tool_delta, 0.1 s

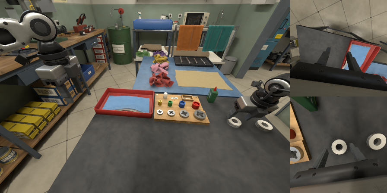R 426 388 331, 2 97 23, 99 0 -10, 68. L -253 243 312, 1 100 0, 10 0 99, 50. Base. Head 0 39. Camera 436, 0 63 78, 100 0 0

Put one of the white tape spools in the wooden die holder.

R496500516500500500500 L500500500 E500500
